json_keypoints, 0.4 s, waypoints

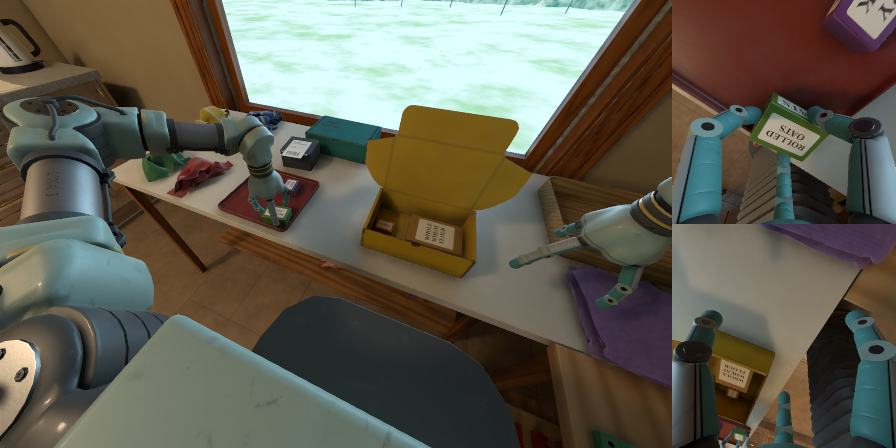R 470 -274 149, 12 7 -99, -98 14 -11, 142, tips 0 -82 147, 71 41 147, -70 41 147. L 460 388 32, 0 0 -100, 94 -33 0, 59, tips 0 38 146, 32 -18 146, -32 -19 146. Base. Head 23 49. Camera 97 31 521, 61 26 -75, 39 -92 0
{"right": {"points": [455.7, -282.9, 267.7, 549.4, -286.0, 157.4, 389.9, -262.5, 140.3], "thumb": [0.0, -82.0, 146.9], "index": [70.8, 40.9, 146.5], "middle": [-70.3, 40.8, 147.0]}, "left": {"points": [459.6, 388.5, 151.8, 497.0, 375.5, 31.9, 422.5, 401.4, 31.8], "thumb": [0.0, 37.7, 146.2], "index": [31.8, -18.5, 145.8], "middle": [-32.5, -19.4, 146.1]}, "base": [0.0, 0.0, 0.000], "head": [0.401, 0.848]}

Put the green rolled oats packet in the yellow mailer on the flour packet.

{"right": {"points": [455.5, -282.6, 268.0, 549.2, -285.7, 157.6, 389.8, -262.2, 140.6], "thumb": [0.0, -81.9, 147.0], "index": [71.2, 41.0, 146.3], "middle": [-70.6, 41.1, 146.9]}, "left": {"points": [460.6, 381.4, 201.7, 491.0, 371.1, 81.8, 430.6, 391.7, 81.7], "thumb": [0.0, 27.4, 143.2], "index": [21.2, -11.6, 143.0], "middle": [-19.8, -11.2, 142.3]}, "base": [-0.2, -0.2, 0.000], "head": [0.400, 0.848]}
